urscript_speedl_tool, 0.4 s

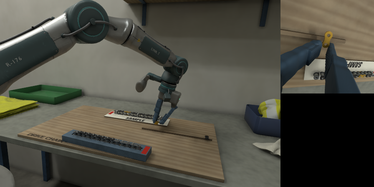R 85 288 769, -22 97 8, -91 -24 35, 14. Base. Camera 345, 1 22 98, 100 -5 0

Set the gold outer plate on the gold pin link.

speedl(in_tool([0.099, 0.030, -0.059, -0.02, -0.17, 0.67]), a=5)
rq_move(227)
set_base([0.000, 0.000, 0.000])
